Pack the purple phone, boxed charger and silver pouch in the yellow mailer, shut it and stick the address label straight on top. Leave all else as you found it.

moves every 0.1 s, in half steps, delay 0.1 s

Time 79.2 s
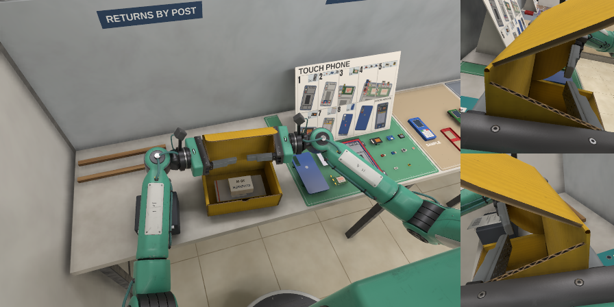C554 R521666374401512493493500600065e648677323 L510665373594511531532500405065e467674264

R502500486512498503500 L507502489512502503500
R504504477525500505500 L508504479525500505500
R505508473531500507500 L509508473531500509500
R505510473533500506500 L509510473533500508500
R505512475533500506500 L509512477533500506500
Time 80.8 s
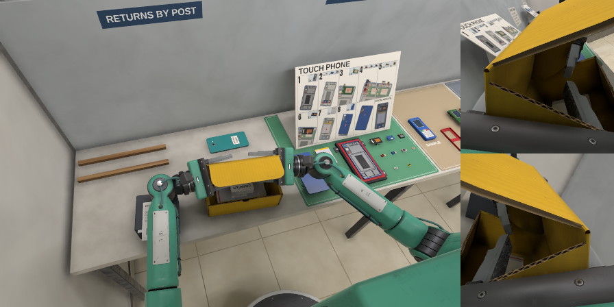C554 R523673362400503498497443582080e650685307 L512672361593502536528557423065e475682250

hold
hold
R516498498494500499500
R546494497481500496500
R574492496481502496500
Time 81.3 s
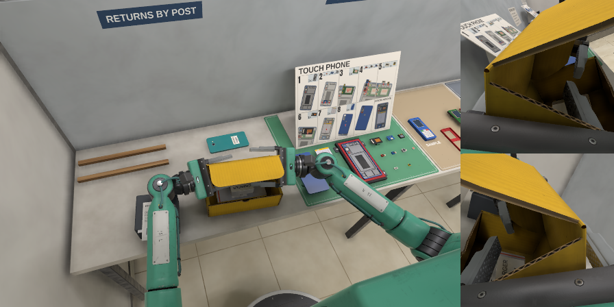C554 R529672362400504498496450586092e654684306 L512672361593502536528557423065e475682250

R586490494
R588490496498500500500
R588490496
R576492497498498498500 L500500500500500500500
R554494498495498494500
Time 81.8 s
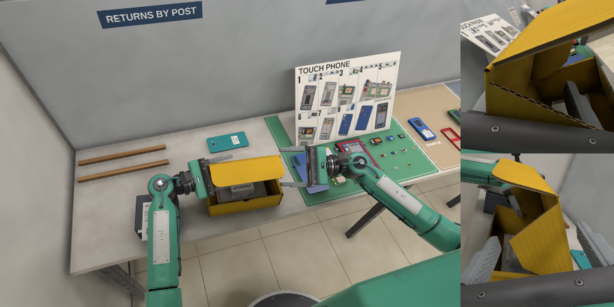C554 R550670361400506498495452588092e673680301 L512672361593502536528557423065e475682250

R533494510488498485500
R519494526479494470500e526460570
R506486536471492461505
R494472537469494455500
R479460529469494453500 L500500498
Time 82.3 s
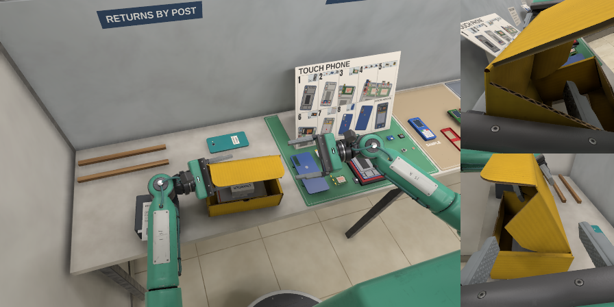C554 R555667368406532489480476595097e679668320 L512672361593503536528557423065e475682251

R466450518468494451500
R452448503468494451500
R440448489470494451500
R429454476472496451500
R420462465472496451500
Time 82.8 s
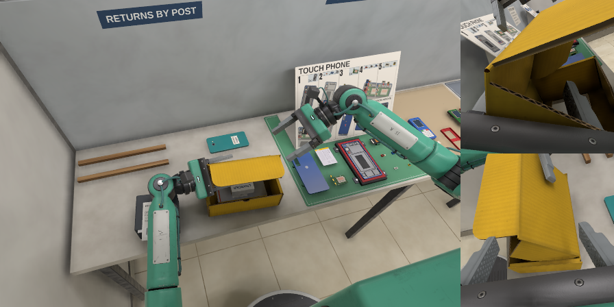C554 R538653367434567467474520594097e658650350 L512673361593503536528557423065e475682250

R416478455472494451500
R416496449475494453500e361454536
R432514453479496458500e381468515
R454526463484496466500e412478504
R477524478490498479500e447490498
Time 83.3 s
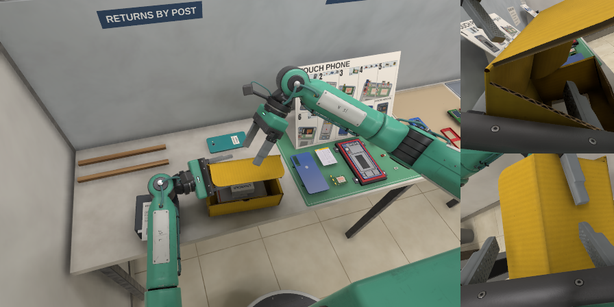C554 R520655357464579450482547586097e625639359 L512673361594503535528557423065e475682250

R495512491497500492500
hold
R504498500500500500500
hold
hold
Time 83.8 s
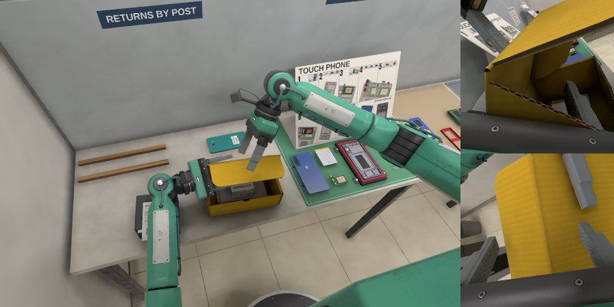C554 R519657356467579448484549585097e623639359 L512673361593503535528557423065e475682250

R502512500 L502500498500500500495
R502526504 L502500498500500500527
R505530506498500500500
R504528504 L498498496498500498500
R504518500498498500500 L474496485490500497500
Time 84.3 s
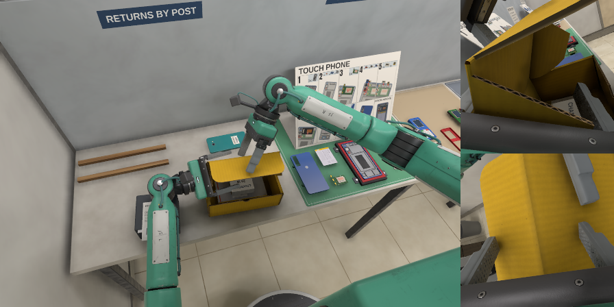C554 R519662357467579448484550585097e623641358 L512673361594503535527557422092e475682250

L447494474481500496500e472490483
L428490466486498498500e466486480
L423490462494500499500
L423490462
L428490466
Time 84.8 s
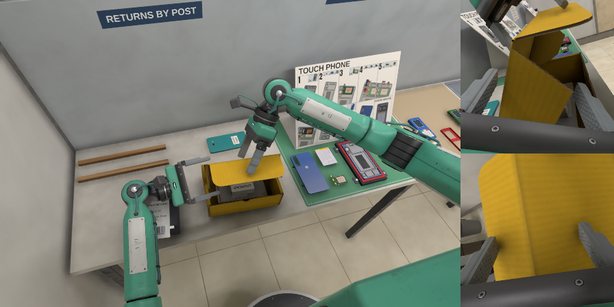C554 R519663357467578447483550585097e623641358 L493671352594504535529548417092e466678244

L443490478
L461488496498500502500
L477484529494500505500
L487480560491500507500
L491484585487502511500
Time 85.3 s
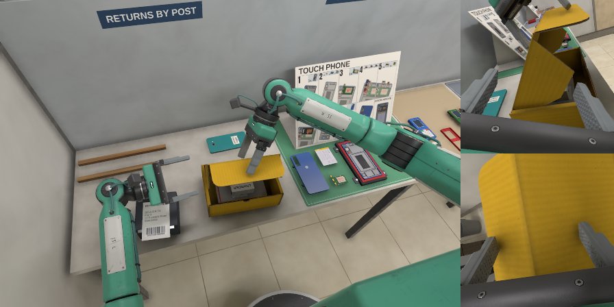C554 R519663357467578447483550585097e623641358 L481667359593510534527545415092e459673250

L491492600483502514483
L496506605480500518500
L505522602478502521500
L521540594474504523500
L533554583471504527500
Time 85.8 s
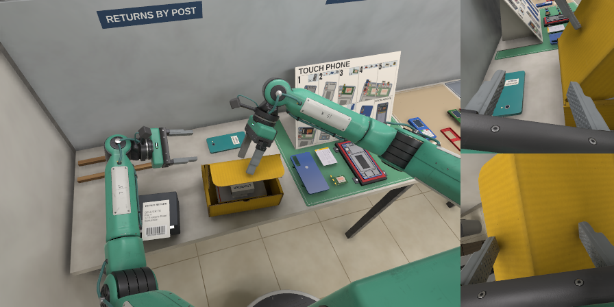C554 R519663357468578447483550585097e623641358 L482672385591530528518532407075e457660280

L550566565469506530500e535460597
L566570547469508532500e544468588
L579564521469510530500
L583550503471510527500
L576534492478508523500
